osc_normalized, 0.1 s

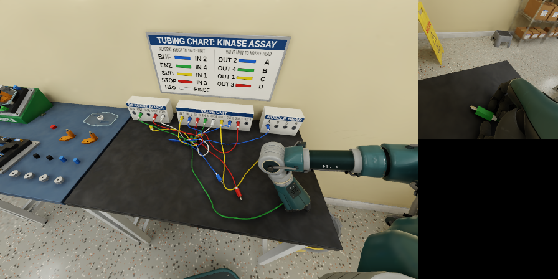R 295 -351 -4, 17 -27 -95, -93 -35 -7, 9, tips 18 29 107, 18 64 107, 6 43 74, -10 40 66, -21 39 60. Base. Head -12 46. Camera 130 -21 536, 68 -14 -72, -20 -98 0

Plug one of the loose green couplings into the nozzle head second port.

[0.000, 0.000, 0.000, 0.000, 0.000, 0.000, 0.83, -0.003, 0.015, 0.000, -0.001, -0.016, 0.004, 0.000, 0.000, 0.000, 0.000, 0.000, 0.000, 0.000, 0.000, 0.000, 0.000, 0.000, 0.000, 0.000, 0.000]
